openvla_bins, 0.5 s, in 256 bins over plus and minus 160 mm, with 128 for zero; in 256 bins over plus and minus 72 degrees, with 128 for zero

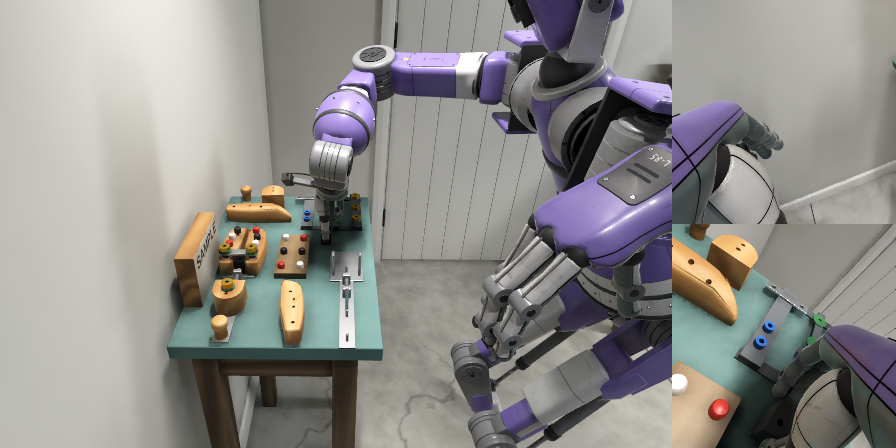R -22 12 1020, 0 89 46, 3 -46 89, 37, tips 15 20 124, 24 73 125, 6 73 125, -10 41 66. L 171 67 353, 0 85 52, 99 -9 14, 96, tips 15 12 123, 21 -106 124, 4 -106 125, -13 -107 122. Base. Camera 573, 0 -85 -52

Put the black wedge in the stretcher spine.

128 128 128 128 128 128 75 128 128 128 128 125 128 128 127 128 128 128 128 128 128 128 128 128 128 255 128 128 128 128 128 128 128 128 128 128 128 128 128 128 128
